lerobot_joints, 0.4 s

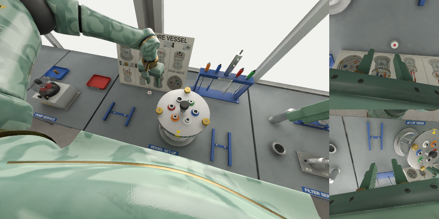R joints 140 77 -109 138 153 -105 80, 294 -254 1163, 1 24 -97, -25 94 23, 34. L joints 106 31 -124 93 -101 72 -151, 493 177 938, -1 -1 -100, 14 99 -1, 45. Torso joints 367. Base. Head 15 62. Camera 119 16 1385, 46 12 -88, 25 -97 0
{"right_j1.pos": 139.7, "right_j2.pos": 76.7, "right_j3.pos": -109.0, "right_j4.pos": 137.6, "right_j5.pos": 153.5, "right_j6.pos": -104.6, "right_j7.pos": 79.8, "right_grip.pos": 31, "left_j1.pos": 105.9, "left_j2.pos": 30.6, "left_j3.pos": -123.8, "left_j4.pos": 93.2, "left_j5.pos": -100.6, "left_j6.pos": 71.8, "left_j7.pos": -150.8, "left_grip.pos": 41, "t1.pos": 367.1, "forward.pos": 0.0, "left.pos": 0.0, "turn_left.pos": 0.0, "pan.pos": 14.6, "tilt.pos": 61.6}

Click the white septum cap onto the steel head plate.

{"right_j1.pos": 139.7, "right_j2.pos": 76.7, "right_j3.pos": -109.0, "right_j4.pos": 137.6, "right_j5.pos": 153.5, "right_j6.pos": -104.6, "right_j7.pos": 79.8, "right_grip.pos": 31, "left_j1.pos": 101.1, "left_j2.pos": 33.3, "left_j3.pos": -125.2, "left_j4.pos": 89.7, "left_j5.pos": -102.3, "left_j6.pos": 67.6, "left_j7.pos": -148.1, "left_grip.pos": 41, "t1.pos": 367.2, "forward.pos": -0.1, "left.pos": -0.1, "turn_left.pos": 0.0, "pan.pos": 14.5, "tilt.pos": 61.5}
